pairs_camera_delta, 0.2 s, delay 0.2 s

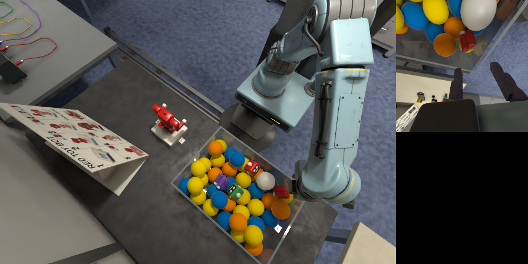R 298 186 563, 12 45 88, 17 -89 43, 48. Base. Camera 763, 1 -41 -91

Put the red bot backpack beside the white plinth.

position x=+9 y=+13 z=+13 rotation rx=+0.3 ry=+1.4 rz=+2.9 | base forward=+0 left=+0 turn_left=+0.0
